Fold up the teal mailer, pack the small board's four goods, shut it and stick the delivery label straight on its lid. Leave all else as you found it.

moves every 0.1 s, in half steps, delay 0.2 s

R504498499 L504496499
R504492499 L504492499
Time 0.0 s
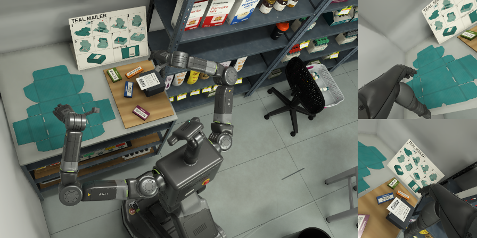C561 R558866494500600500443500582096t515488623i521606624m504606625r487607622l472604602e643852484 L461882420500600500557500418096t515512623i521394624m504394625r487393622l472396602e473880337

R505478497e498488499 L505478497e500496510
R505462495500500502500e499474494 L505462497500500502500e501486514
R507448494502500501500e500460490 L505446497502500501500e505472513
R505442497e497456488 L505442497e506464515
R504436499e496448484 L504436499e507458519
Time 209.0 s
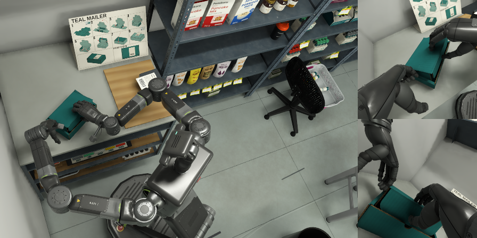C561 R468911441455584531431445547037t516517625i521569625m504570624r488574622l473576609e563882471 L446915414537592492527481406074t515497624i522408625m504409626r487409622l473409608e467862324

Ri500502500m500500501
hold
Rt500509498
Ri500502500m500501500r500501500l500502500
R504502501497500497500t500502499i499508500m500507500r500507500l500507500 Li500508501
R510502498494498493500t499494499i499515499m501513499r500512500l500512500
R514500497494498491500t499486500i499521498m501517499r500515500l500514499 Li499508500
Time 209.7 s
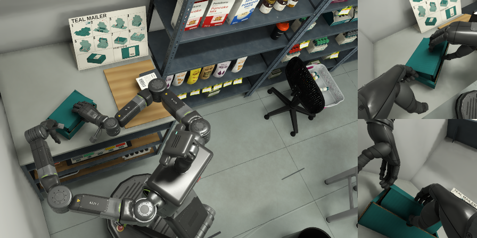C561 R468913441455584531431445547039t516519624i521574626m504574626r488574622l473576609e563883471 L446915414537592492527481406073t515497624i521409625m504409626r487409622l473409608e467862325

R517498494496498491500t499484500i500513500m500516499r500511500e504488507 Li499508500
R518496491496498493500i501504500m500507500
R518498491494498493500m499500500l500502500
R516506492494498491500i501497500 Li500499501
R515512492493498489500 Li500496501
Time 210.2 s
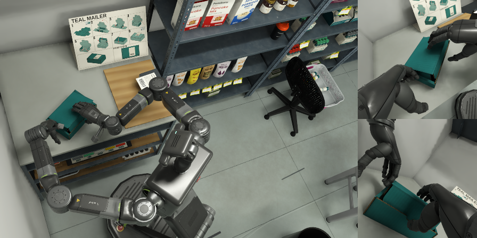C561 R471913439460588527427452548074t514505624i520594625m504594625r488591622l473592608e564881472 L447916413538592491527480406069t515497624i521417625m504409626r487408622l473409608e467862324

R515516492493500487500 Li500495500
R515520492490500486500i500498501 Li500493500
R513520493490500484500i500497501m501497501 Li500492500
R507520496487500483500m501496501 Li500491500
R504520499487500481500i500496501m501495501 Li500490499
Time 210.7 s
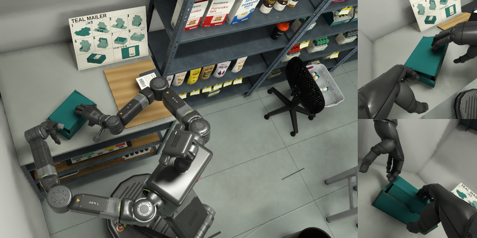C561 R475916437468592521422462550076t514503624i521593625m504594625r488591622l473592608e565881473 L447916413538592491526479406069t515497624i521417626m504409626r487409622l473409608e467862325

R502520500489500482500m500495500 Li500489499
Ri500499500m500495500 Li500488499
R502504500497500497500i500501499 Li500487499
Rm500495500 Li500486499
Li500485498
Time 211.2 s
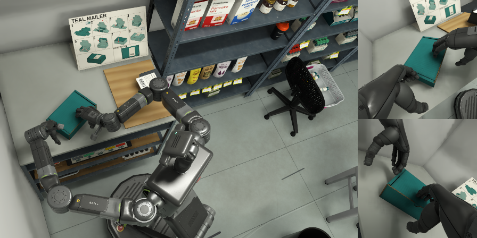C561 R476921436480597513418477553073t514503624i521589626m504592625r488591622l473592608e564882472 L447916413538592490526479406070t515497624i521415626m504409626r487408622l473409608e467862325

Rm501494500 Li500484498
R503484503e497484505 L505502503i499483498
R503442505497500497500e494462508 L504488507498498500500i499483498
R502410524494502493500m500498500e498446515 L505472511498496500500i499487498
R503412555490504486500m499503500 L505460511498494500500i500497499
R507434585487506481500 L508456508i501508501
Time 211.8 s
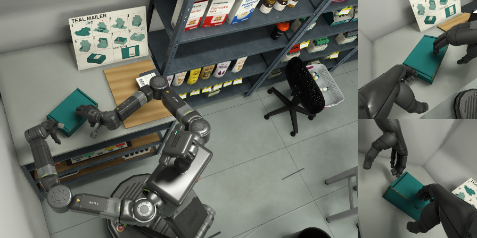C561 R476914437482598511418479553071t514503624i521590625m505587625r488591622l473592608e563879473 L447915414538592490527479406078t515497624i520399624m504409626r487409622l473409608e467862325

R507450603484508477500m500503500 L508456508i501511502
R507460610484508477500 L509456510i500510502
R507466612483508475500m500501500 L507458511i500505501
R506470591487506481500 L506466509i500502500
R504482550493504489500 L505480503
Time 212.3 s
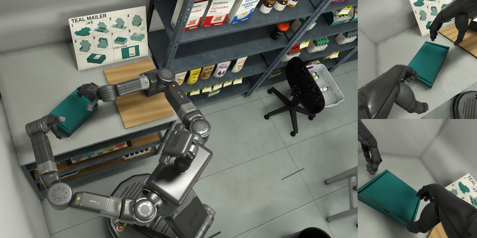C561 R478900459500600500419500559073t514503624i521591625m504590625r488591622l473592608e568868478 L448905416538592490529478407074t515497624i521408626m504409626r487409622l473409608e467857326

hold
hold
hold
hold
hold
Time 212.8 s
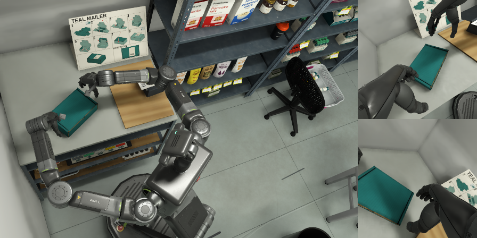C561 R479897468507600495421509561073t514503624i521591625m504591625r488591622l473592608e569865479 L449901417538592490529478407073t515497624i521409625m504409626r487409622l473409608e467855327

R502500500
R504502499 L502498500
hold
hold
hold
Ri500501500
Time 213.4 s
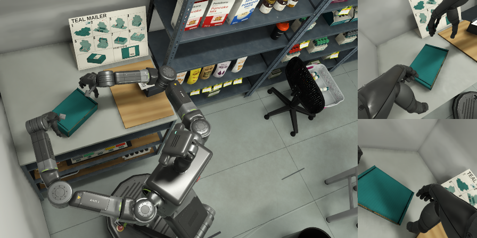C561 R479898468507600495421509561073t514503624i521591625m504591625r488591622l473592608e569865479 L449901417538592490529478407073t515497624i521409625m504409626r487408622l473409608e467855327

Rt500497501i498504501m500490498r500495499l499500500
Rt500492500i496510500m501469485r500472492l501484503
Rt501488500i495512499m502456462r502452469l505457492
Rt501488499i496510498m502466455r502456453l507448467
Rm501483468r502477454l503466451
Rt500497499m501496487r501495473l501490461
Rm500499494l499503481
